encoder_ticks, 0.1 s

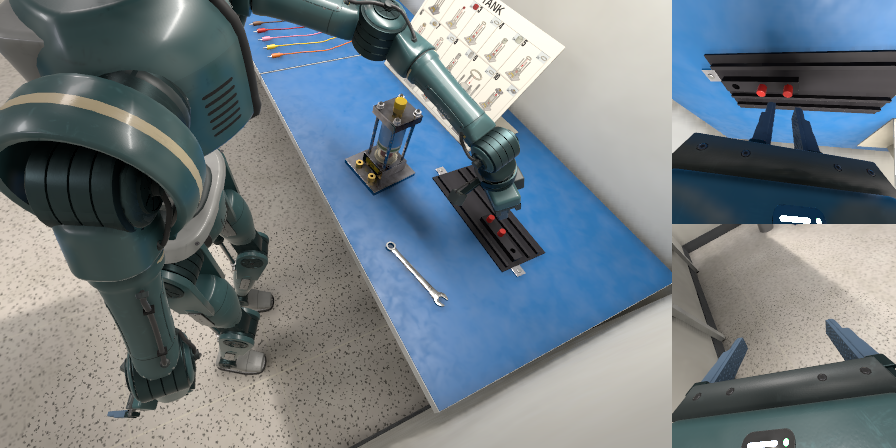R joints 1 24 -114 35 -78 43 -166, -183 -311 573, -82 -1 -57, -1 100 0, 110. L joints 81 -1 -102 47 -116 62 -112, 660 13 966, 48 7 -88, -15 99 0, 24. Torso joints 502. Base. Camera 260 -448 1568, 6 55 -84, 100 2 9
2059,2318,748,2451,1157,2536,154,110,2970,2036,885,2584,727,2749,777,24,502,0,0,2048

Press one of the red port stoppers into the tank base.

2059,2318,748,2451,1157,2536,154,110,2970,2037,885,2586,727,2748,778,24,502,0,0,2048
